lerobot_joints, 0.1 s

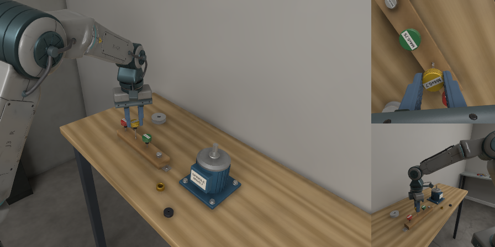R joints 51 26 23 94 -11 61 -34, 494 -289 953, 2 -1 -100, -16 99 -1, 28. Torso joints 429. Base. Camera -243 -315 1437, 82 -16 -55, -15 -99 5
{"j1.pos": 50.8, "j2.pos": 25.7, "j3.pos": 23.0, "j4.pos": 94.2, "j5.pos": -11.1, "j6.pos": 61.0, "j7.pos": -33.8, "grip.pos": 25, "t1.pos": 428.9, "forward.pos": 0.0, "left.pos": 0.0, "turn_left.pos": 0.0}

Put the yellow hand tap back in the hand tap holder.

{"j1.pos": 52.4, "j2.pos": 26.2, "j3.pos": 25.3, "j4.pos": 94.3, "j5.pos": -12.4, "j6.pos": 61.2, "j7.pos": -44.2, "grip.pos": 0, "t1.pos": 428.9, "forward.pos": -0.1, "left.pos": 0.0, "turn_left.pos": 0.0}
